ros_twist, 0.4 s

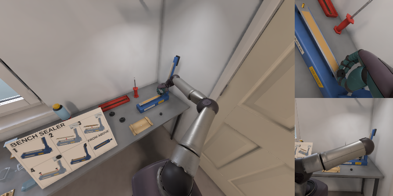R 706 -225 836, 11 -13 -99, 74 68 -1, 17, tips 15 30 124, 25 62 126, 6 61 125, -9 40 59, -21 39 54. Base. Camera 22 127 1461, 71 -22 -67, -29 -96 0

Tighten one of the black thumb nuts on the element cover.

twist: {linear: {x: 0.001, y: 0.002, z: 0.002}, angular: {x: 0.00, y: -0.02, z: -0.52}}
gripper: {position: 0.002}
thumb: {thumb_x: 0.000, thumb_y: 0.000, thumb_z: 0.000}
index: {index_x: 0.000, index_y: 0.000, index_z: 0.000}
middle: {middle_x: 0.000, middle_y: 0.000, middle_z: 0.000}
ring: {ring_x: -0.002, ring_y: 0.002, ring_z: -0.002}
little: {little_x: -0.001, little_y: 0.003, little_z: -0.003}
cmd_vel: {linear: {x: 0.000, y: 0.000}, angular: {z: 0.000}}
